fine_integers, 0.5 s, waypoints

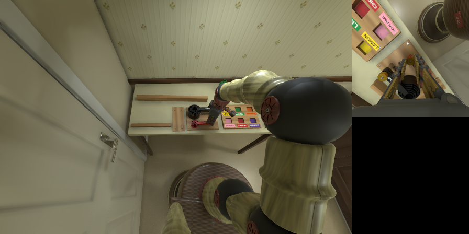R 446 14 77, -1 -1 -100, -88 48 0, 23. Camera 40 198 864, 46 4 -89, 10 -100 0
44586,1403,7695,15898,-26943,69,2320

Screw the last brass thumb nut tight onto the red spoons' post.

44463,1269,7745,-595,-31338,56,1801
